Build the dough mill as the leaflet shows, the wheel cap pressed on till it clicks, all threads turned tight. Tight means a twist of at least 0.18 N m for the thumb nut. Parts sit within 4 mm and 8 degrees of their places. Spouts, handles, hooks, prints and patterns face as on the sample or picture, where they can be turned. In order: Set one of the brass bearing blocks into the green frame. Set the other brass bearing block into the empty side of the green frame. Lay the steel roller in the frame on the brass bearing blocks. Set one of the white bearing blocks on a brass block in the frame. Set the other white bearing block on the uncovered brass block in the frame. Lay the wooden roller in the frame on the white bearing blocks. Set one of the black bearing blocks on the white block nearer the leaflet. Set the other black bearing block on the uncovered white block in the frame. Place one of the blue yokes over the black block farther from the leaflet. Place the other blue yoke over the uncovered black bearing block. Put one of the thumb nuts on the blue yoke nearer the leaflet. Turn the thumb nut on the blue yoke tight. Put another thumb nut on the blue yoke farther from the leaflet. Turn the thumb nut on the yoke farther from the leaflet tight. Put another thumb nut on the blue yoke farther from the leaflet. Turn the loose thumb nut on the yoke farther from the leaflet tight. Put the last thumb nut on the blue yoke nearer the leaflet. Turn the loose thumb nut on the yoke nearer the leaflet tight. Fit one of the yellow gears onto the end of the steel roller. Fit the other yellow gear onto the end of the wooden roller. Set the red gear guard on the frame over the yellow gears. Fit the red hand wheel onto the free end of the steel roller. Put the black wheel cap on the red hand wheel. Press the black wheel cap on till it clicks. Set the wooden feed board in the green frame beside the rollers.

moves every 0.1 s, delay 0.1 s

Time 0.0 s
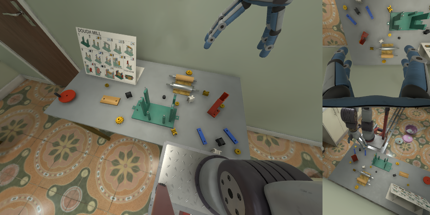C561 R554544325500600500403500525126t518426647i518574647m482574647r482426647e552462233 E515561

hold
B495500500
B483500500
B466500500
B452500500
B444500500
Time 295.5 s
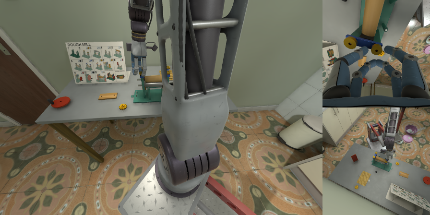C547 R471571380484598493538500408034t518475647i518526647m482505645r482496646e509470304 E449547

Ri500499500
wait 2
R502500497500477500500
R503500495500454500500
R504500494500442500500
R505500495500441500500
R507500496500441500500
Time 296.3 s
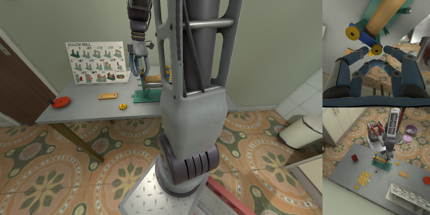C547 R473571378489598487578500438033t518475647i518524647m482505645r482496646e508471306 E449547

R508500498500441500500
R508500500500441499500
R507500501500441499500
R507500503500441500500
R506500504500441500500
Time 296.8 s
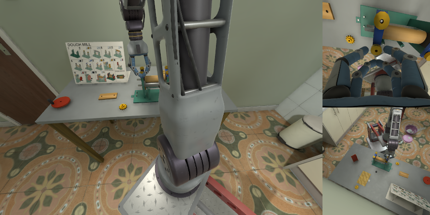C547 R477571378506598484594500535033t518475647i518524647m482505645r482496646e505471308 E449547

R505500505500441500500
R504500506500441500500
R503500507500441500500
R501500508500441500500
R500500507500441500500
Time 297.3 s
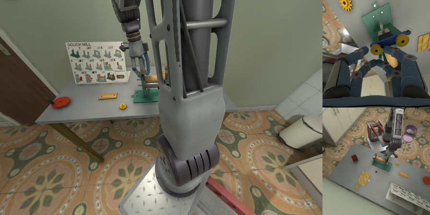C547 R480571381517599497517500598033t518475647i518524647m482505645r482496646e505471305 E449547

R499500507500441500500
R496500507500441500500
R495500506500441500500
R495499505500442500500
R494500503500443500500
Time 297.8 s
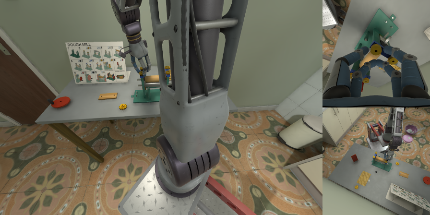C547 R478571385511599513424500565033t518475647i518524647m482505645r482496646e507469300 E449547

R493500502500444500500
R493500501500445500500
R494500500500446500500
R494500498501446500500
R494500497500446500500
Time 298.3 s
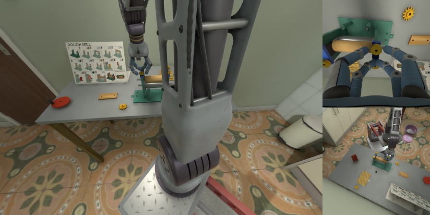C547 R475571386495599516403500474033t518475647i518524647m482505645r482496646e510468297 E449547

R494500496500446500500
R495500495500445500500
R496500493500443500500
R498500494500450500500
R499500497500471500500
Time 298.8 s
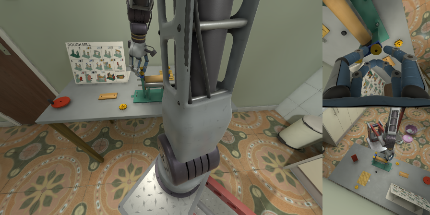C547 R471571383484599506466500406033t518475647i518524647m482505645r482496646e510469300 E449547

R500500499500490500500
hold
hold
Rt500503500i500497500m500490496r500512494
Rt500506500i500495500m500501501r500499501
Ri500495500r500498500
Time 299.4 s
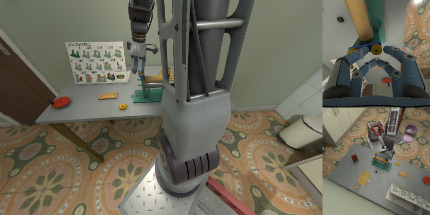C547 R471571382483598501491500400030t518477647i518523647m482506646r482495646e510469301 E449547

Rt500506500i500495500
Rt500506500i500499500m500499500
R500500500500504500500t500506498i500492497m500493496r500507496
R501500503500523500500t500518491i500473488m500475485r500525485
R502500505500544500500t501529483i500458475m500462471r500539471
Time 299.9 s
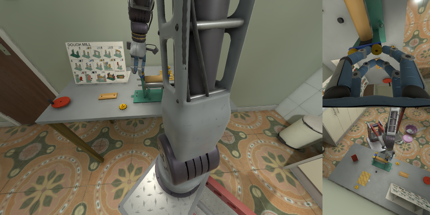C547 R471571382483598502486500401021t518483647i518520646m482506646r482494646e510469301 E449547

R503500506500554500500t501532480i500454470m500459466r500542466
R504499505500555500500t500531481i500455471
R505499504500554500500r500541467
R506499503500554500500m500459467
R506499502500554500500
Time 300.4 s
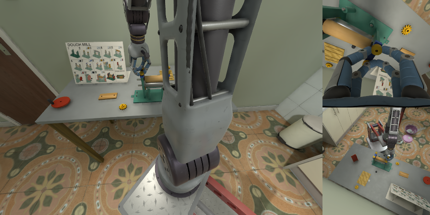C547 R474572385491599515413500451018t518484646i518518646m482505645r482496645e510468298 E449547

R507499501500554500500
R506499499500555500500
R506499498500556500500
R506499497500557500500
R505499496500558500500
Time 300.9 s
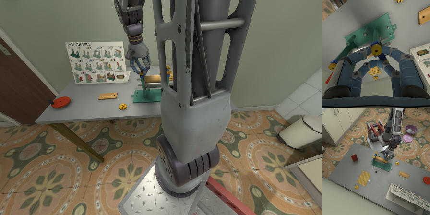C547 R478572385507599516410500543018t518484646i518518646m482505645r482496645e508469298 E449547

R505499495500559500500
R503499494500559500500
R502499493500559500500
R500499493500560500500
R499499493500560500500
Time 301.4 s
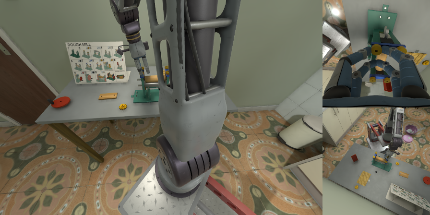C547 R480572382517598502489500599018t518484646i518518646m482505645r482496645e506470303 E449547

R498499493500560501500
R496499494500559501500
R495499495500559501500
R494499496500559500500
R494499497500560500500
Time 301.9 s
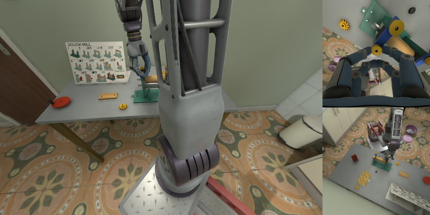C547 R478572378510599486580500560018t518484646i518518646m482505645r482496645e505471307 E449547

R493499499500560500500
R493499500500559501500
R493499502500559501500
R494499503500559500500
R494499504500559500500
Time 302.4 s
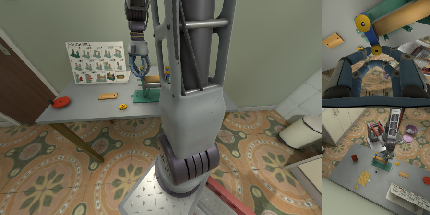C547 R474572378493598484592500461018t518484646i518518646m482505645r482496645e507471308 E449547

R495499505500559500500
R497499505500551500500
R498499503500530500500
hold
hold
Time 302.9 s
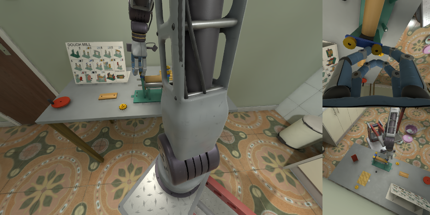C547 R471572380484598493538500408018t518484646i518518646m482505645r482496645e509470304 E449547

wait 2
Rt500501498i500486494
Rt500485499i500510499
Rt500482499i500509499
Rt500485499i500511499
Rt500500501i500505501r500541467
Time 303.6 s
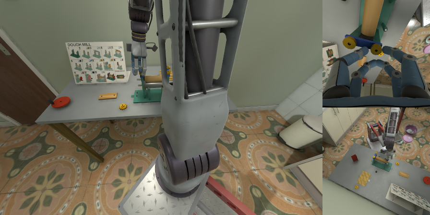C547 R471571380484598493538500408036t518472645i518524645m482505645r482496645e509470304 E449547

Rt500508502i500499502
hold
Rt501505501i500496501
hold
hold
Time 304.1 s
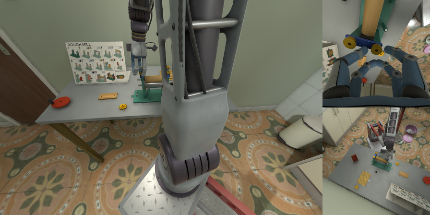C547 R471571380484598493538500408035t518475647i518526647m482505645r482496645e509470304 E449547

hold
R502500498500477500500
R504500495500454500500
R505501494500442500500
R505500495500442500500
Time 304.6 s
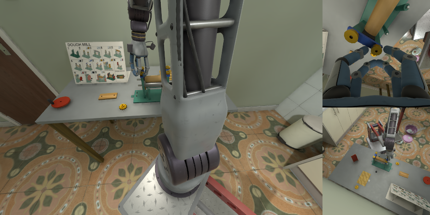C547 R472571379488598487571500430033t519476647i518524647m482505645r482496645e508470305 E449547

R506500497500441500500
R507500498500441500500
R508500499500441500500
R508500501500441500500
R507500503500441500500
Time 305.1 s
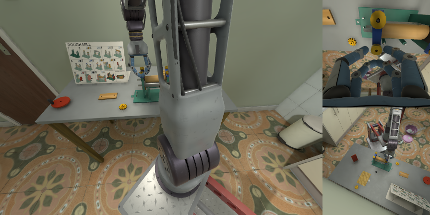C547 R476571377504598483597500525033t519476647i518524647m482505645r482496645e506471308 E449547

R506500504500441500500
R505500505500441500500
R504500506500441500500
R503500507500441500500
R500500508500441500500
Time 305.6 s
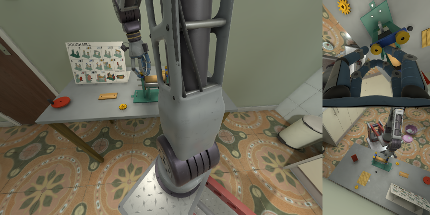C547 R480572380517598494528501596035t519476647i518527647m482505645r482496645e505471306 E449547

R495500509500441501500i500496498
R489500508500440502500i500496498
R484500506500439502500i500497497
R493500505500439501500i500501500
R495499505500441501500
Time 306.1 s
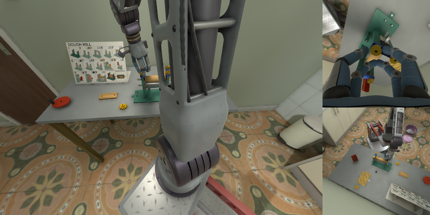C547 R479572384514598512432501574030t519476647i518521645m482505645r482496645e506469301 E449547

R495500504500442500500i500503502
R494500502500444500500
R493500501500445500500
R493500499500446500500
R494500498500446500500
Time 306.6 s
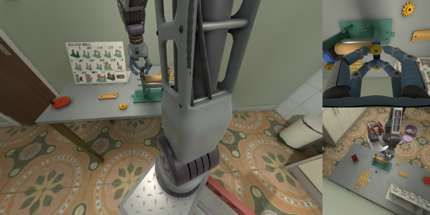C547 R475572386497598517401500484033t519476647i518525647m482505645r482496645e509468297 E449547

R494500497500446500500
R494500497500446500500
R495500495500445500500
R497500494500444500500
R498500494500450500500
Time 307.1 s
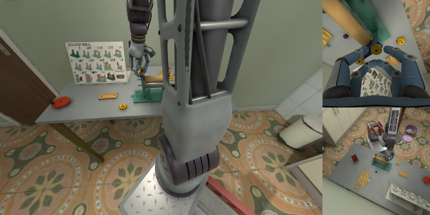C547 R472571384484598508455500410033t519476647i518525647m482505645r482496645e510469299 E449547

R499500497500470500500
hold
hold
Rt500501500i500499500m500469479r500531479
Rt500505500i500495500m500501502r500499502
Rt500505500i500495500r500498502
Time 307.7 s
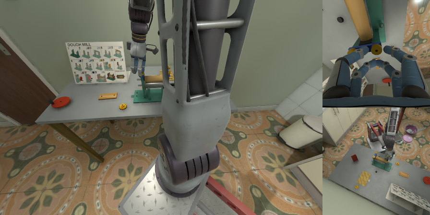C547 R471571382482598502490500400032t519476647i518524647m482505645r482495645e510469301 E449547

Rt500505500i500495500m500501501
Rt500505500i500494500
R500500500500504500500t500505500i500499500
R501500503500523500500t500507497i500489496m500490495r500510495
R502500505500544500500t500519491i500471486m500472483r500527483
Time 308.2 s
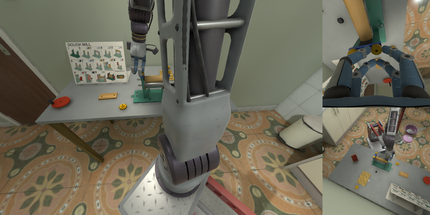C547 R471571382483598503485500401022t519482647i518520647m482507647r482493647e510469301 E449547

R503500506500554500500t500530483i500456473m500460468r500540469
R504500505500555500500t500532481i500454470m500458465r500542466
R505500504500554500500m500458465r500542466
R506499503500554500500m500458466
R507499502500554500500
